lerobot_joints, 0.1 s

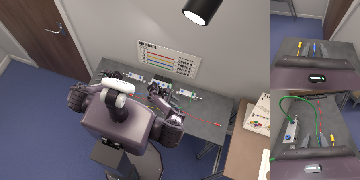R joints 33 3 -82 45 41 -106 -72, 455 -185 60, 1 -82 -57, -100 -2 0, 33. L joints 22 32 -63 63 43 -91 -84, 443 431 59, -1 82 -58, 100 2 0, 33. Torso joints 911. Base. Camera -203 -240 1642, 37 21 -90, 38 -92 -6
{"right_j1.pos": 33.0, "right_j2.pos": 2.7, "right_j3.pos": -82.0, "right_j4.pos": 44.8, "right_j5.pos": 40.6, "right_j6.pos": -106.4, "right_j7.pos": -72.4, "right_grip.pos": 30, "left_j1.pos": 21.6, "left_j2.pos": 32.0, "left_j3.pos": -62.9, "left_j4.pos": 62.6, "left_j5.pos": 43.0, "left_j6.pos": -90.9, "left_j7.pos": -84.4, "left_grip.pos": 30, "t1.pos": 910.9, "forward.pos": 0.0, "left.pos": 0.0, "turn_left.pos": 0.0}

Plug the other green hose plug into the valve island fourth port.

{"right_j1.pos": 32.5, "right_j2.pos": 1.9, "right_j3.pos": -81.2, "right_j4.pos": 43.6, "right_j5.pos": 40.4, "right_j6.pos": -105.3, "right_j7.pos": -71.9, "right_grip.pos": 30, "left_j1.pos": 21.6, "left_j2.pos": 32.0, "left_j3.pos": -62.9, "left_j4.pos": 62.6, "left_j5.pos": 42.9, "left_j6.pos": -90.9, "left_j7.pos": -84.4, "left_grip.pos": 30, "t1.pos": 910.8, "forward.pos": 0.0, "left.pos": 0.0, "turn_left.pos": 0.0}
